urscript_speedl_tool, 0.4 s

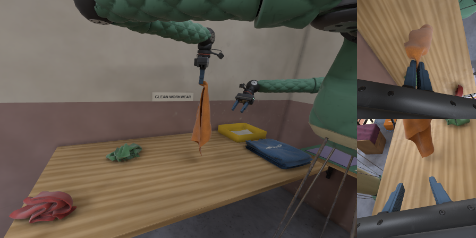R 399 208 1011, -55 71 -45, -63 1 78, 54. L 124 40 866, 1 100 8, -25 8 -96, 5. Base. Camera 531, 2 28 96, 100 -7 0

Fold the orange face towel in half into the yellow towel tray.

speedl(in_tool([0.035, 0.011, 0.013, 0.12, 0.00, -0.15]), a=5) # right
rq_move(137) # right
speedl(in_tool([0.019, 0.000, -0.001, 0.00, 0.03, 0.46]), a=5) # left
rq_move(249) # left
set_base([0.000, 0.000, 0.000])
